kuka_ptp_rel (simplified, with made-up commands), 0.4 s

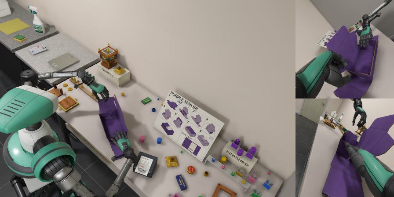R joints 23 46 -31 100 101 -56 -61, 443 -113 855, 3 40 -91, 28 88 40, 28, tips 56 104 74, 27 142 99, 5 153 102, -17 144 98, -40 125 83. L joints 77 69 -74 101 122 -48 -49, 507 189 1009, 12 -28 -95, -40 87 -30, 30, tips 15 -25 124, 21 -69 125, 3 -70 125, -13 -70 122, -27 -71 110. Torso joints 280. Base. Camera -49 -924 2267, 47 53 -71, 79 -62 5

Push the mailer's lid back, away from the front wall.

R: PTP_REL {A1 -0.18, A2 0.18, A3 0.11, A4 0.24, A5 0.07, A6 0.05, A7 0.02}
R: GRIP(29.3)
R: SET_index({index_x -0.3, index_y -0.8, index_z 1.4})
R: SET_ring({ring_x -0.6, ring_y 0.8, ring_z -1.0})
R: SET_little({little_x -0.4, little_y -0.9, little_z 0.3})
L: PTP_REL {A1 3.77, A2 0.43, A3 -5.89, A4 13.65, A5 -28.53, A6 14.52, A7 37.71}
L: GRIP(29.4)
L: SET_middle({middle_x 1.0, middle_y 0.1, middle_z 0.0})
